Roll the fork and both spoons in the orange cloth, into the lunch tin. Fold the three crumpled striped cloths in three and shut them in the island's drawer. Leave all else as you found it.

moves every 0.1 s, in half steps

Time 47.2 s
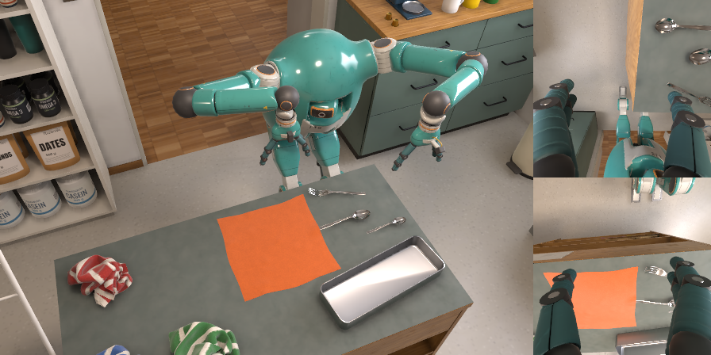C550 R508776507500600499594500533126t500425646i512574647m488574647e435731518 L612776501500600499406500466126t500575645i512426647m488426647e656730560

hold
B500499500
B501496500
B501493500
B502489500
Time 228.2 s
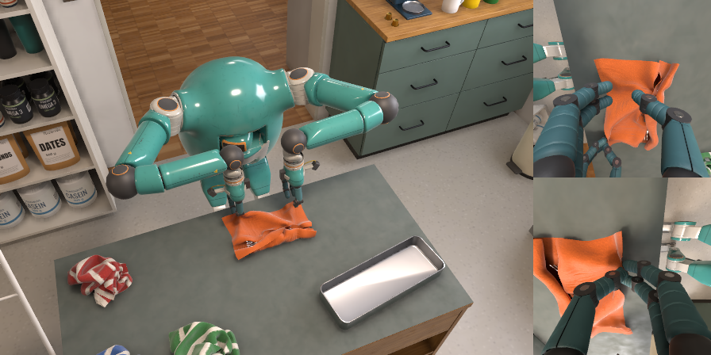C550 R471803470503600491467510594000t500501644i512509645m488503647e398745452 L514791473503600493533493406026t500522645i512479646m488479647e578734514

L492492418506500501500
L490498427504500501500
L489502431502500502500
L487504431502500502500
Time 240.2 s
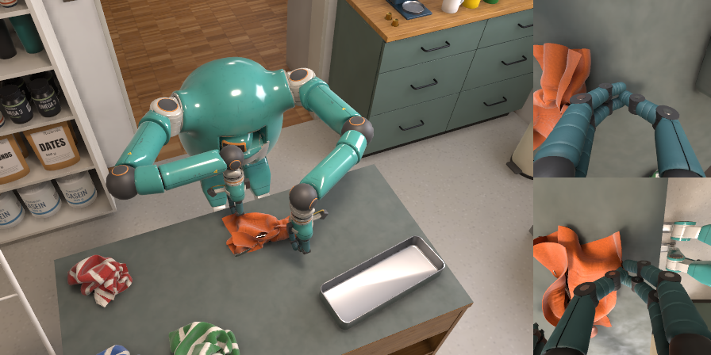C550 R471803470503600491467510594000t500501644i512509645m488503647e398745452 L518799436500600500541500409000t500503641i512498645m488498645e560742498

L507476507500502500500t500505500i500495500m500495500
L510466510t500523503i500478502m500478502
L511468514500504500500t500530503i500473502m500478502
L511474516t500524503i500477502m500477502
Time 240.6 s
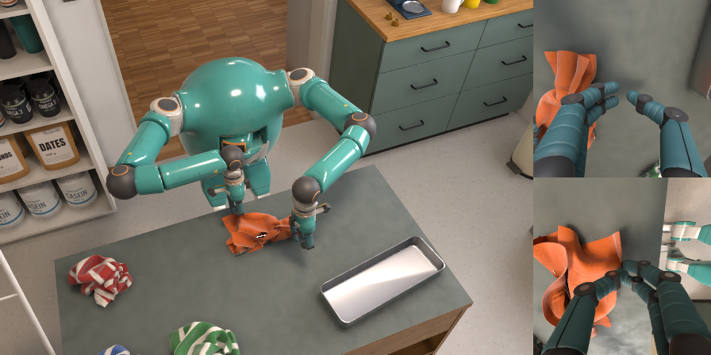C550 R471803470504600491467510594000t500501644i512509645m488503647e398745452 L520793438500600500540500408021t500521644i512482646m488484646e562739500

L512482518500504500500t500512501
L510488520t500503501i500496500m500493500
L511490524500502500500t500500501
L512490528500504500500t500498501
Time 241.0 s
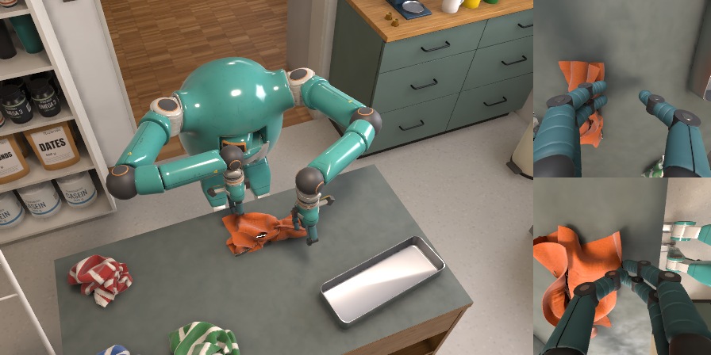C550 R471803470504600491467510594000t500501644i512509645m488503647e398745452 L522790443500600500538500407044t500532645i512471647m488471647e567737503

L512492530t500498500
L512494532500502500500m500501500
L513496534500502500500i500501500
L512496539502504500500
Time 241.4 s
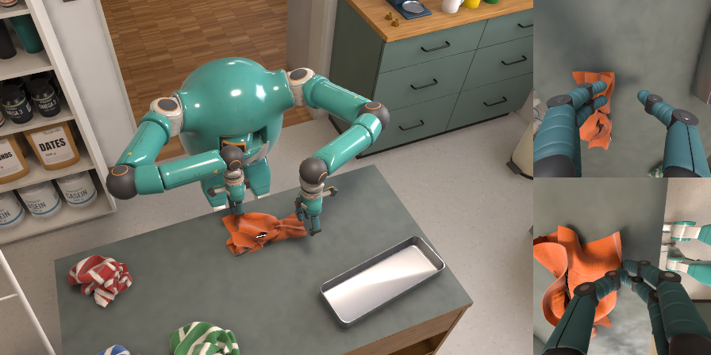C550 R471803470504600491467510594000t500501644i512509645m488503647e398745452 L525788450500600499535499406042t500530645i512471647m488471647e573736508

L512498540t500499500
L510498533
L505500517500502502500
hold
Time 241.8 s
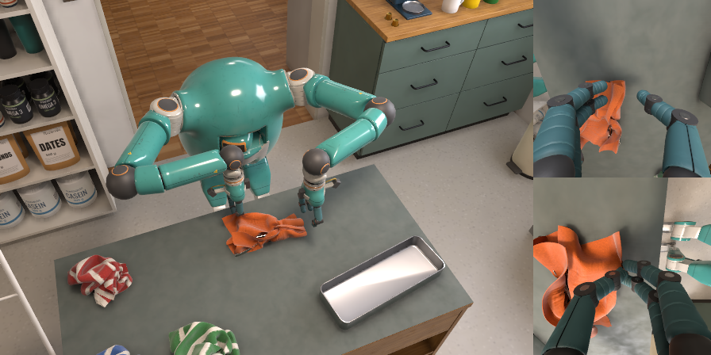C550 R471803470504600491467510594000t500501644i512509645m488503647e398745452 L527788457500600500534500406041t500530645i512472647m488472647e577736512

hold
hold
hold
hold
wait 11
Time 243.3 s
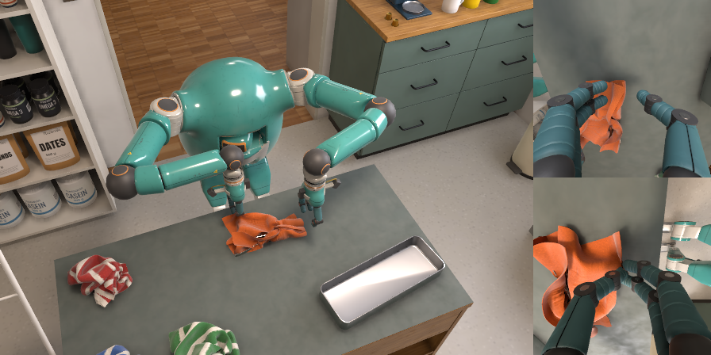C550 R471803470503600491467510594000t500501644i512509645m488503647e398745452 L527788457500600500533500406041t500529645i512472647m488472647e577736512

hold
hold
hold
hold
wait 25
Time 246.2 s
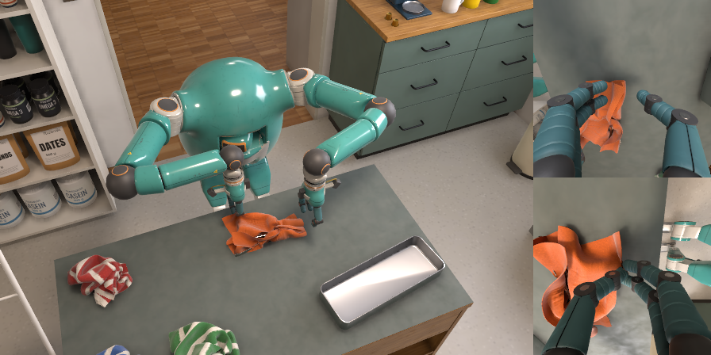C550 R471803470503600491467510594000t500501644i512509645m488503647e398745452 L527788457500600500533500406041t500529645i512472647m488472647e577736512

hold
hold
hold
hold
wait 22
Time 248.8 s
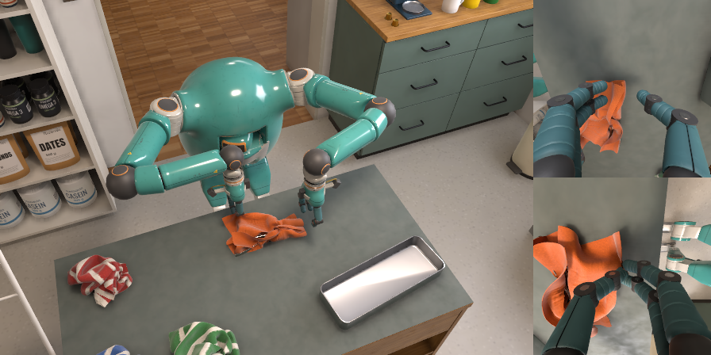C550 R471803470503600491467510594000t500501644i512509645m488503647e398745452 L527788457500600500533500406041t500529645i512472647m488472647e577736512

hold
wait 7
L485520497500502500500t500496501i500505500m500505500
L473540495500506500500i500506500m500506500e484510483
L470546494500508498500t500495500i500506500m500506500
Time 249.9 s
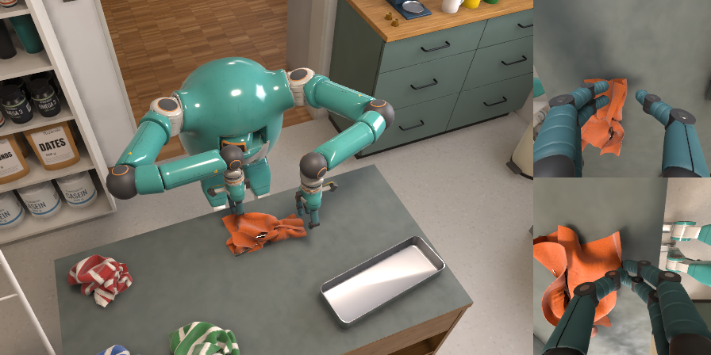C550 R471803470503600491467510594000t500501644i512509645m488503647e398745452 L523793456500600500531500405033t500526646i512476647m488476647e575738509

L475540495500508498500t500494500i500505500m500505500
L483536497500506500500t500494499i500504499m500505499
L492530500500504500500t500497500i500502500m500502500
L496528499
